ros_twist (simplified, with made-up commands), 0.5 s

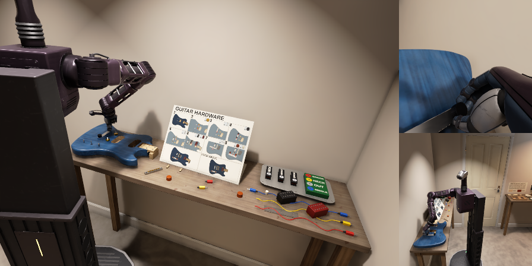R 475 -35 85, 1 1 -100, 96 26 1, 13, tips 10 25 104, 20 51 105, 5 49 105, -8 35 47, -18 34 43. Base. Camera -689 -499 657, 90 -4 -44, -1 -100 7

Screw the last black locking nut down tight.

twist: {linear: {x: -0.001, y: -0.001, z: -0.001}, angular: {x: 0.01, y: 0.00, z: -1.96}}
gripper: {position: 0.000}
thumb: {thumb_x: 0.000, thumb_y: 0.000, thumb_z: 0.000}
index: {index_x: 0.000, index_y: 0.000, index_z: 0.000}
middle: {middle_x: 0.000, middle_y: 0.000, middle_z: 0.000}
ring: {ring_x: 0.000, ring_y: 0.000, ring_z: 0.000}
little: {little_x: 0.000, little_y: 0.000, little_z: 0.000}
cmd_vel: {linear: {x: 0.000, y: 0.000}, angular: {z: 0.000}}
